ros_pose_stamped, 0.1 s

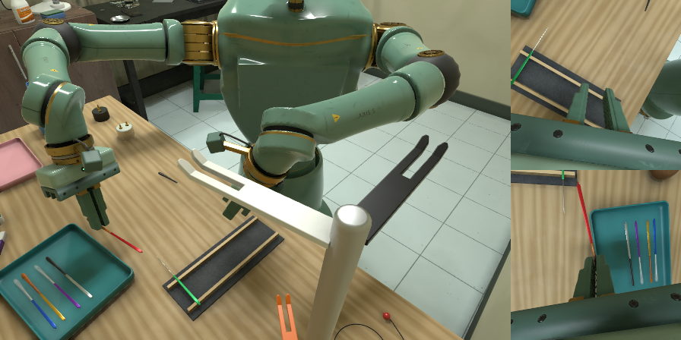R 617 -353 90, 28 13 -95, 86 -48 19, 4. L 576 -115 93, -18 -41 -89, -92 40 0, 22. Camera 984 -58 534, -76 -3 -65, -4 100 0
right_pose: {position: {x: 0.6171, y: -0.3525, z: 0.0900}, orientation: {x: 0.845, y: 0.512, z: 0.156, w: 0.016}}
right_gripper: {position: 0.0041}
left_pose: {position: {x: 0.5762, y: -0.1149, z: 0.0927}, orientation: {x: 0.533, y: -0.814, z: 0.128, w: 0.191}}
left_gripper: {position: 0.0223}

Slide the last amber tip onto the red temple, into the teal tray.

right_pose: {position: {x: 0.6330, y: -0.3992, z: 0.0918}, orientation: {x: 0.860, y: 0.493, z: 0.127, w: -0.030}}
right_gripper: {position: 0.0000}
left_pose: {position: {x: 0.5764, y: -0.1149, z: 0.0929}, orientation: {x: 0.533, y: -0.814, z: 0.127, w: 0.191}}
